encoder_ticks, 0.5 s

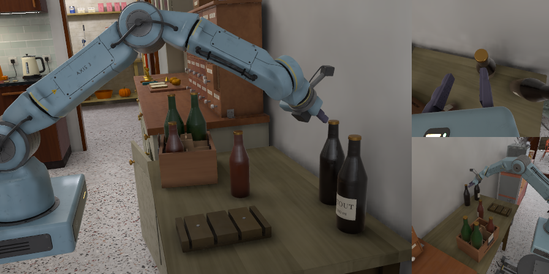R joints 3 50 -16 71 67 44 80, 818 -65 245, 72 31 -62, 40 -92 0, 50. Torso joints 505. Base. Camera 347 -888 467, 19 94 -27, 98 -21 -6
2083,2618,1865,2854,2806,2544,2954,50,505,0,0,2048

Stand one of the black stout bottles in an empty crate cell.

2100,2673,1847,2752,2766,2582,3000,50,505,0,0,2048
